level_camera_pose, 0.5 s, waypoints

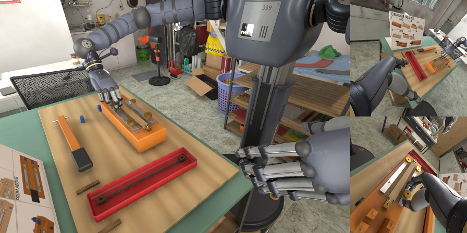R -245 344 631, 0 100 0, 69 0 -72, 29, tips 15 25 124, 24 69 125, 6 68 125, -10 40 66, -21 39 60. L 147 186 214, -19 57 80, 92 -18 34, 96, tips 15 12 123, 21 -106 124, 4 -106 125, -13 -107 122, -28 -104 102. Base. Camera 441, -2 54 84, 100 3 0
R439586408500600500569500428029t500500500i500500500m500500500r500500500l500500500 L537546303481557580592482534096t500500500i500500500m500500500r500500500l500500500 B500500500

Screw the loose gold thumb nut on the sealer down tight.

R439586408500600500600500496028i500499500
